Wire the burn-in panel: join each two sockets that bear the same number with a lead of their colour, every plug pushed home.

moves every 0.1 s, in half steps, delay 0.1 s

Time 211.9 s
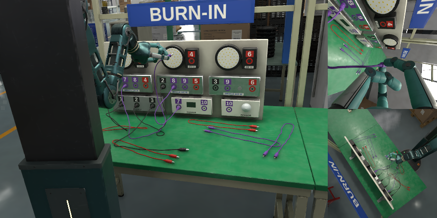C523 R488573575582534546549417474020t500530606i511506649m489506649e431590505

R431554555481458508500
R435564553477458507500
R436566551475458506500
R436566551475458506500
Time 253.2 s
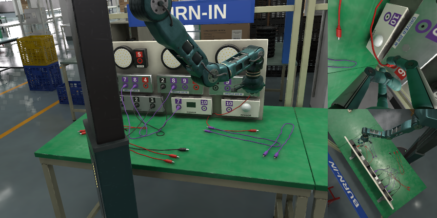C523 R592624580520571568520429568037t500530606i524514654m480511652e529578518

Ri499499499
R499500502i497498499
hold
hold
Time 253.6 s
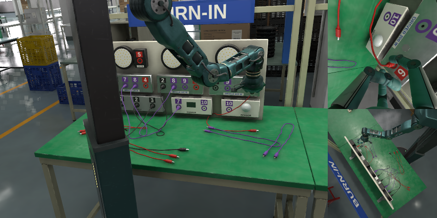C523 R592624581520571568520429568038t500530606i523513653m478512652e529578518

hold
hold
R495482483504500498500
R490464461508500499500
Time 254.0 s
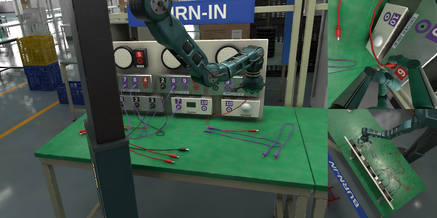C523 R592624580520571568520429568037t500530606i522513653m478512652e529578518

R480460433510500498500
R471470415510504498500
R454502417506518502500
R443536431501532506500
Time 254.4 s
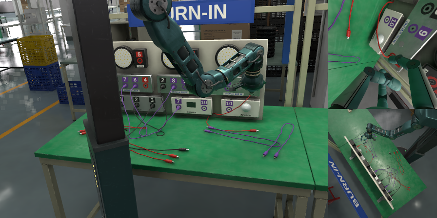C523 R587617566523566572521425562037t500530606i522513653m478513652e523585509

R435562450497542510500
R435574466494550513500
R451572481493556512500
R471564495494558511500
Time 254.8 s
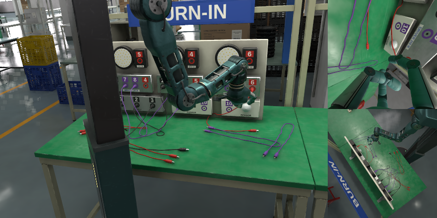C523 R574630555540570559546429553037t500530606i522513653m478513652e506593500

R505550517496560505500
R535536533496562499500
R556518548495558496500
R564508551495550493500
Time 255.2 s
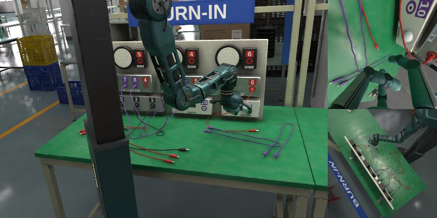C523 R579640560562572531567431528037t500530606i522513653m478513652e505593506

R559504548495540493500
R545502536495532496500
R526498518498518499500
R509498505
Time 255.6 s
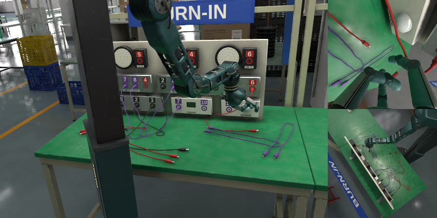C523 R589640568569571514569429514037t500530606i522513653m478513652e514586517

hold
hold
hold
R500508500e500508500
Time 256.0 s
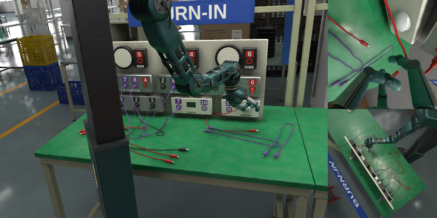C523 R589640567569571514569429514037t500530606i522513653m478513652e514587517

R500524500e500524500
R500536500e500536500
R500534500e500538500
R500522500e500526500
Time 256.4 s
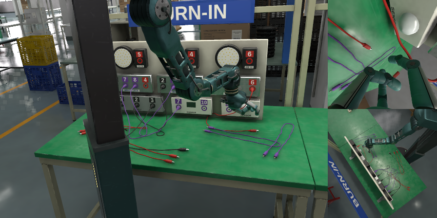C523 R589647567569571514569429514037t500530606i522513653m478513652e514593517

hold
hold
hold
hold
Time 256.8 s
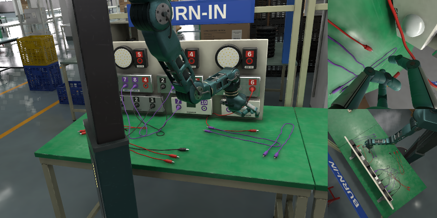C523 R589648568569571514569429514037t500530606i522513653m478513652e514594517

R500518500
R500534500
R500538500
R500532500
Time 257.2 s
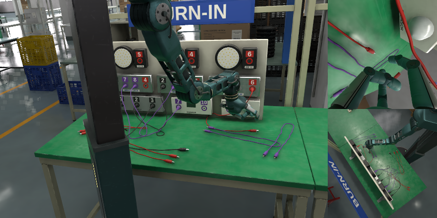C523 R589653567569571514570429514037t500530606i522513653m478513652e514594517

R500522500
R500514500
hold
hold
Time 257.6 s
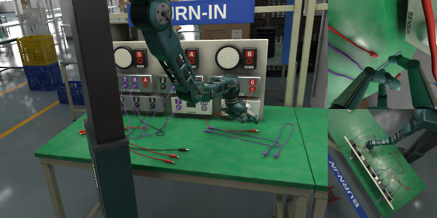C523 R589657567569571514569429514037t500530606i522513653m478513652e514594517

hold
hold
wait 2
R497512497500504500500
R495526496500508500500
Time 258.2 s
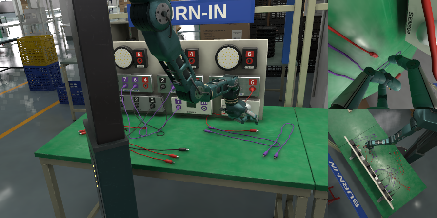C523 R589657567569571513570429513037t500530606i522513653m478513652e514594517

R494536498500510500500
R494540498500508500500
R497536497500506500500
R498528499
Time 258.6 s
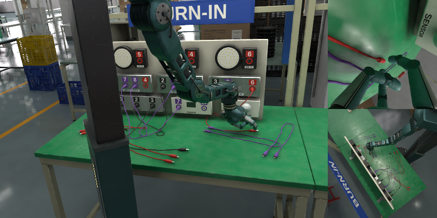C523 R588665567570571509570429509037t500530606i522513653m478513652e515593519

R500518500
R498510499
R500504500
hold
